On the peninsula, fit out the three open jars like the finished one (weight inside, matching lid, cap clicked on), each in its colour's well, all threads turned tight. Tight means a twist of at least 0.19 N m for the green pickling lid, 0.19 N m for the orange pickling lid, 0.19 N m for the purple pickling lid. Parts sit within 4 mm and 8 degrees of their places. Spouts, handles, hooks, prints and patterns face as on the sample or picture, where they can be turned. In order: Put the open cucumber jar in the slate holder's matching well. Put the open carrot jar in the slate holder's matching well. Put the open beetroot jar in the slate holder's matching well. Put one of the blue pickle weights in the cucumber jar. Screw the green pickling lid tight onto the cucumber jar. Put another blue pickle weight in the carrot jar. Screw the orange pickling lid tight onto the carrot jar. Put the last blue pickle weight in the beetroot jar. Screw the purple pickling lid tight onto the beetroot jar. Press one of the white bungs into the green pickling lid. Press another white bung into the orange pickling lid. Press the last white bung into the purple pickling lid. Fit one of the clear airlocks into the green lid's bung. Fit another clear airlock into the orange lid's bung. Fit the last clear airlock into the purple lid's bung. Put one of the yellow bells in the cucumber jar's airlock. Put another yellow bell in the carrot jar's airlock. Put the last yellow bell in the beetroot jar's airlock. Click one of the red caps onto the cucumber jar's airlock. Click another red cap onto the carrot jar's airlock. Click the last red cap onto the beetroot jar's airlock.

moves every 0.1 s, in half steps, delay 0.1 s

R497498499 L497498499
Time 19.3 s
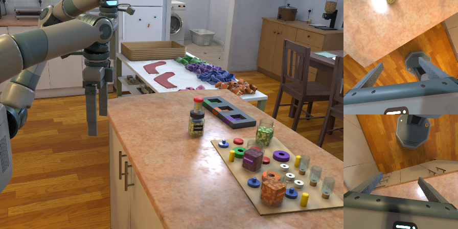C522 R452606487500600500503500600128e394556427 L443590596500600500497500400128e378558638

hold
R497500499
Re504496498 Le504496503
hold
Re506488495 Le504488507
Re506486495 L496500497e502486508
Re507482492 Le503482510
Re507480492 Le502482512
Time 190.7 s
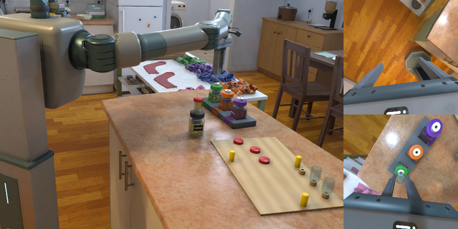C522 R563620686500600500436500423033e536560605 L359590695500600500591500459128e279508667

R500532496
R498536496
R499538498
R499546498
R499548498
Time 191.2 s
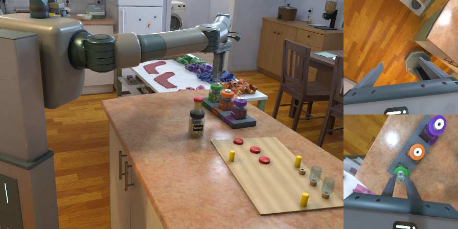C522 R563625685501600500436501423033e536563604 L359590695500600500591500459128e280508667

R499542498
R499528498
R499512498
R499502498498500501513
R499498498
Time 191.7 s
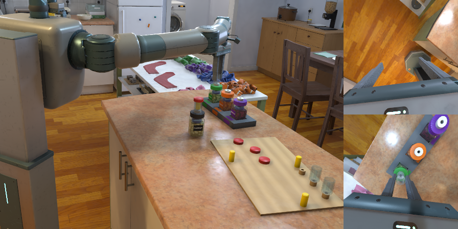C522 R563628685500600500436500423038e536564605 L359590695500600500591500459128e280508667

hold
hold
hold
hold
hold
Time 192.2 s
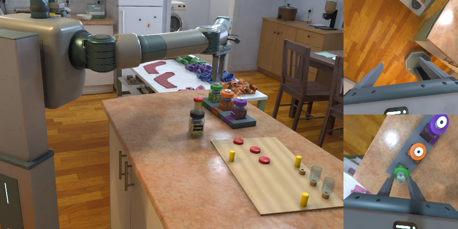C522 R563628685500600500436500423046e536564605 L359590695500600500591500459128e279508667

hold
hold
hold
hold
hold
hold
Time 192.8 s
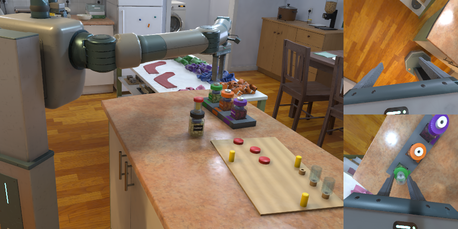C522 R563628686500600500436500423046e536564605 L359590695500600500591500459128e279508667

R501498497
hold
hold
R498498496
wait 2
R498468496
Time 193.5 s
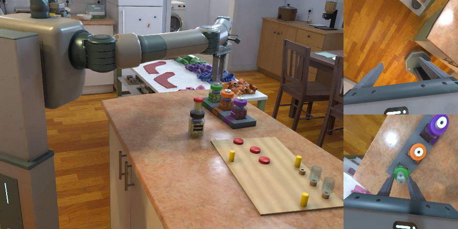C522 R563628685500600500436500423046e536564605 L359590695500600500591500459128e279508667

R499436494
R503400480
R513388459
R525400423
R536426393500500500504e541464406
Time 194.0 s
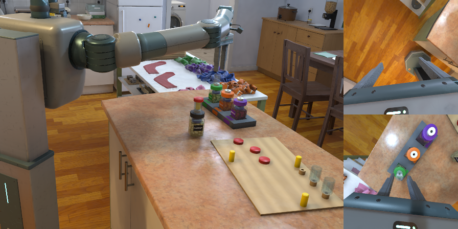C522 R564613682500600500436500423046e537558603 L359590695500600500591500459128e279508667

R545454370
R549474361
R549488357
R549496357
R547504358
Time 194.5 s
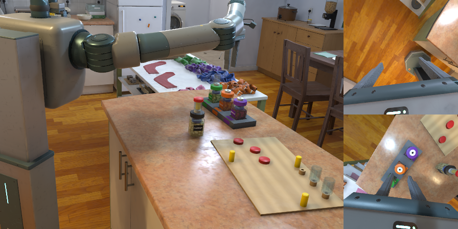C522 R574605656501600500436500423050e546554579 L359590695500600500591500459128e279508667

R547508358
R549510357
R549512357500498500500
R549516357
R547518358
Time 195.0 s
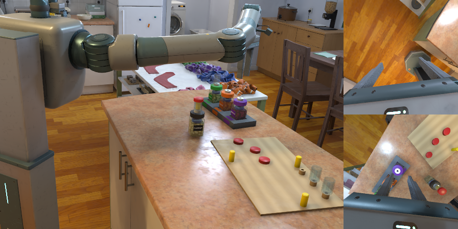C522 R584608628501600500437501423050e551558553 L359590695500600500591500459128e280508667

R546520359
R546522359
R546524360
R548524359
R546526360
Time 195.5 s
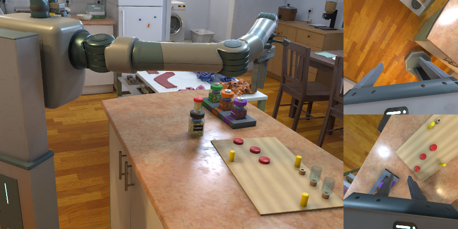C522 R594612599500600500437501422050e550563530 L359590695500600500591500459128e280508667

R548526359
R546528360
R546530360
R546532360
R546532360
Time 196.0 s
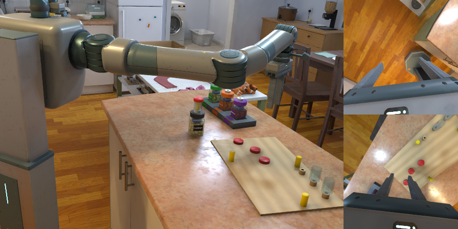C522 R604619571500600500437500422050e545567513 L359590695500600500591500459128e280508668

R546534360
R545534361e479516457 Le504500503
R546538363
R546538363
R546542363
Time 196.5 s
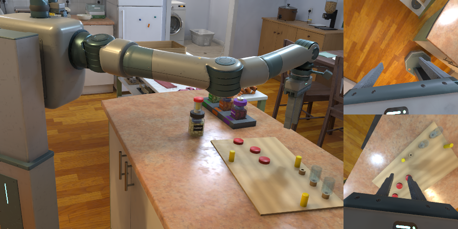C522 R613626543500600501437500422050e540570502 L359590695500600500591500459128e280508668

R546544363
R545546366
R543548371
R537552386497498499500
R530550410
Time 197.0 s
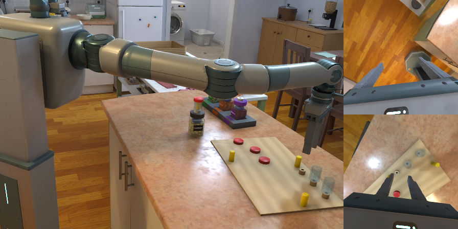C522 R623636516500600501437500422050e539571499 L359590695500600500591500459128e280508668

R518536443
R509518470499500498500
hold
hold
R497496499
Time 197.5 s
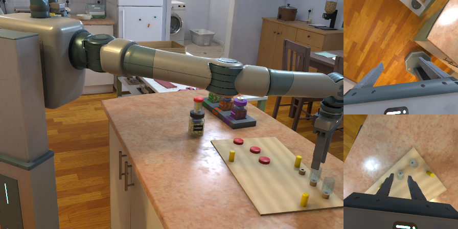C522 R626643506500600500438500422050e541571503 L359590695500600500591500459128e280508668

hold
hold
hold
R495496503
hold
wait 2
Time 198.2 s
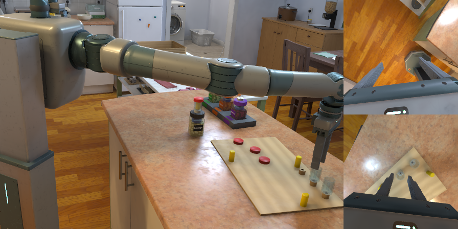C522 R626642507500600500438500422050e541571503 L359590695500600500591500459128e280508668

hold
R498518501
R500540500
R500550500
R499544498
R497526499
